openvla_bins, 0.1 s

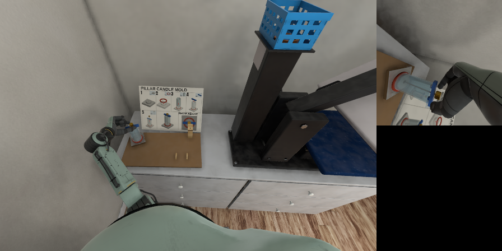R -340 -1 865, 61 -14 78, -73 -48 49, 25, tips 19 25 148, 19 87 150, 8 52 85, -13 49 77. Base. Camera 814, 0 -66 -75

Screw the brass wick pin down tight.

128 128 128 128 128 128 57 128 128 128 128 128 128 128 128 129 128 128 128 128 128 128
